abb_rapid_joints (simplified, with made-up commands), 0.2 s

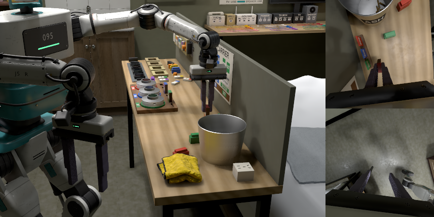R joints 104 47 -108 74 101 -85 -70, 549 -347 128, 0 0 -100, -100 -9 0, 70. L joints 101 35 -116 59 -72 77 -38, 598 323 85, 1 0 -100, -85 -53 -1, 13. Torso joints 315. Base. Camera 1042 -943 606, -42 83 -36, 90 45 0
T_ROB_R: MoveAbsJ [103.7,47.2,-107.7,74.1,101.0,-85.4,-70.0], v10, fine, tool0;
T_ROB_R: g_MoveTo 70.0;
T_ROB_L: MoveAbsJ [100.5,35.2,-115.7,58.8,-72.4,77.4,-38.0], v10, fine, tool0;
T_ROB_L: g_MoveTo 13.3;
Set_torso [315.3];
Set_base [0.0,0.0,0.0];

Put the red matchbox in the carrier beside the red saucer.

T_ROB_R: MoveAbsJ [103.7,47.3,-107.7,74.2,101.0,-85.3,-69.9], v10, fine, tool0;
T_ROB_L: MoveAbsJ [104.0,45.3,-116.9,70.1,-74.5,77.8,-36.6], v300, fine, tool0;
T_ROB_L: g_MoveTo 10.1;
